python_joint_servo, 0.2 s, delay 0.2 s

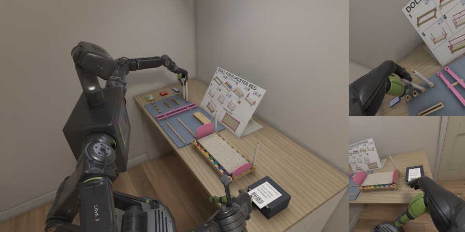R joints 54 78 -55 99 -57 55 -165, 448 -285 180, -25 71 -66, 97 18 -18, 96, tips 15 -12 123, 21 106 124, 4 106 125, -13 107 122, -28 104 102. L joints 62 94 -68 77 88 -45 8, 425 668 146, 4 2 -100, -93 -38 -4, 4, tips 15 -37 125, 24 -55 125, 6 -57 126, -10 -41 65, -21 -39 59. Torso joints 349. Base. Camera 271 -718 839, 4 82 -57, 99 -10 -7
right.servo_j([0.937, 1.367, -0.964, 1.724, -1.000, 0.963, -2.873])
right.gripper.move(0.096)
right.move_thumb(0.015, -0.012, 0.123)
right.move_index(0.021, 0.106, 0.124)
right.move_middle(0.004, 0.106, 0.125)
right.move_ring(-0.013, 0.107, 0.122)
right.move_little(-0.028, 0.104, 0.102)
left.servo_j([1.082, 1.640, -1.190, 1.350, 1.534, -0.789, 0.140])
left.gripper.move(0.004)
left.move_thumb(0.015, -0.037, 0.125)
left.move_index(0.024, -0.055, 0.125)
left.move_middle(0.006, -0.057, 0.126)
left.move_ring(-0.010, -0.041, 0.065)
left.move_little(-0.021, -0.039, 0.059)
torso.move(0.349)
base.move(0.000, 0.000, 0.000)

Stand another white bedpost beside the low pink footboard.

left.servo_j([1.085, 1.638, -1.184, 1.346, 1.534, -0.798, 0.135])
left.gripper.move(0.000)
left.move_thumb(0.015, -0.042, 0.123)
left.move_index(0.023, -0.054, 0.125)
left.move_middle(0.006, -0.054, 0.124)
left.move_ring(-0.010, -0.041, 0.064)
left.move_little(-0.021, -0.039, 0.057)
